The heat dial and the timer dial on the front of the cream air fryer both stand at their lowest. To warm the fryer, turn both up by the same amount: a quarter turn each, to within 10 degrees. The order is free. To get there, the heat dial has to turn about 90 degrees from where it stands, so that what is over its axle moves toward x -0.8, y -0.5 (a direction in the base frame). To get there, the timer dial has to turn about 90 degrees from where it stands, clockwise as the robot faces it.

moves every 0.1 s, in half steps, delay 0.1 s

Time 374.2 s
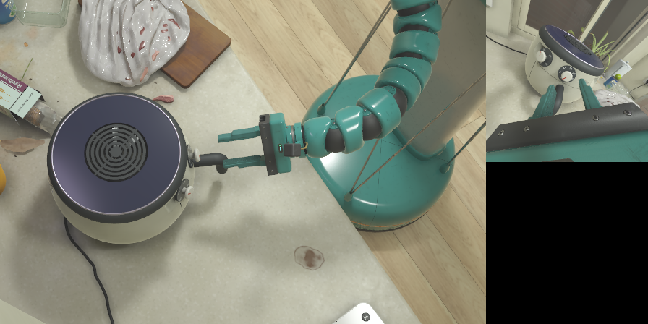C570 R507818368403521492479431569044e605813416

hold
hold
R502500500
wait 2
R482502499500498502500
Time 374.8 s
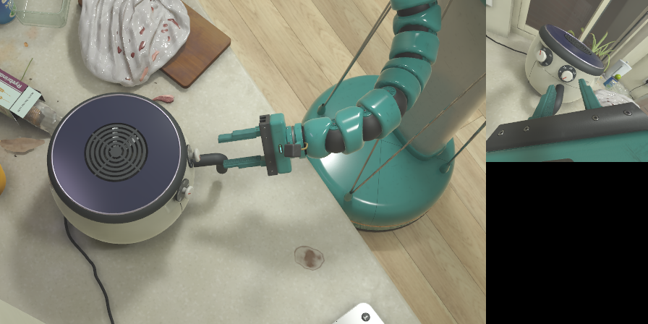C570 R507818368403521492479431569044e605813416

R461506496
R453510495
R455508497
R464504499
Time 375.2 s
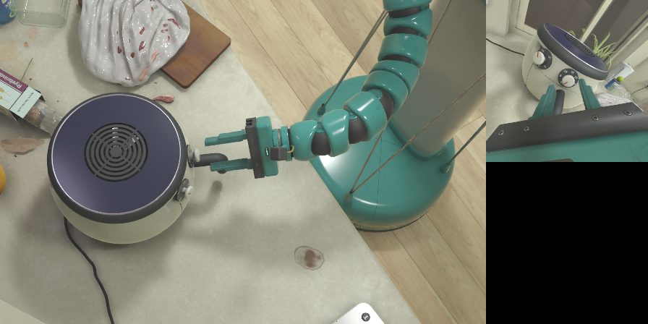C570 R499820366403520491479431569044e599814415

R474502500
R486502498500498500500
R492500499
hold
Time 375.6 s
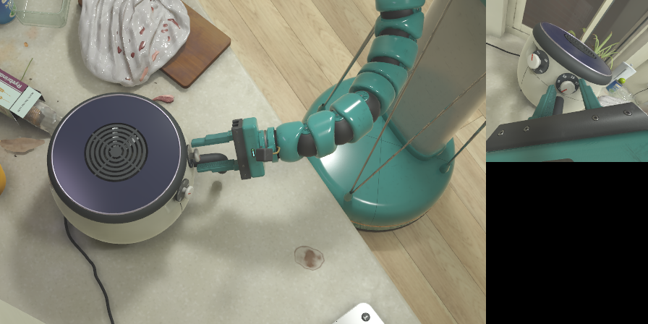C570 R494821366403520491479431569044e593815414

R500500500
R502500500
R502498500500500500474
hold
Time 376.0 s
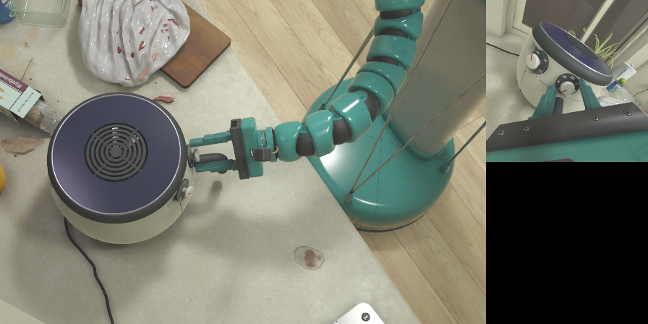C570 R493821366403520490479431569044e592815414

hold
hold
hold
hold
R504500499486502498500
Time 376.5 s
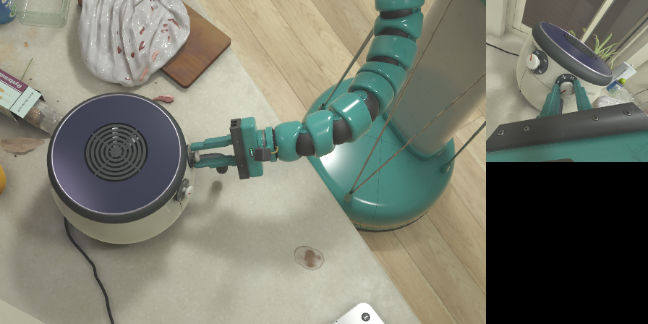C570 R493821366403520491479431569026e592815414

R504500499463508495500
R504500499438512493500
R504500499416516492500
R504500499403520490500e497504505
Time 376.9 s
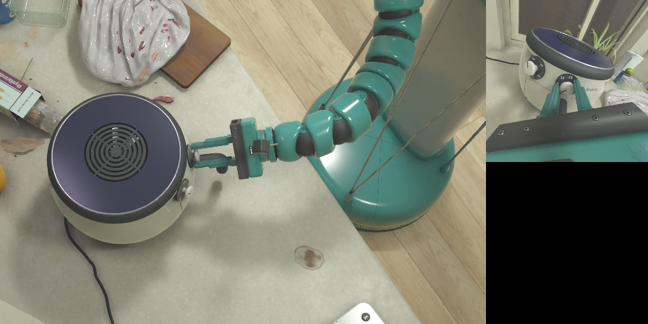C570 R493821366403520491482450585026e592816414

R504500499399520489500
R504500499398520491500
R504500499400520491500
R504500499408518492500
